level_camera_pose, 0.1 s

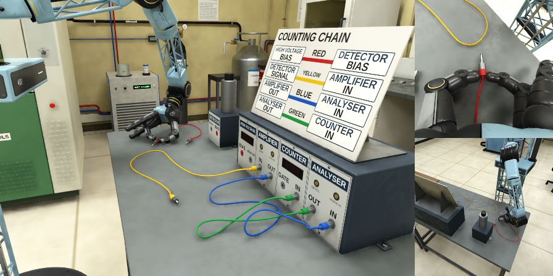R -206 407 1120, -30 63 -72, -95 -16 26, 8, tips 0 -19 158, 30 118 163, 0 13 160, -30 118 162. Camera 418, 0 33 94, 100 0 0
R448602530470563428405484526008t500500500i500500500m500500500r500500500

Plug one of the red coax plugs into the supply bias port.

R448600530470563428405485526000t500504498i500492506m500495497r500492506
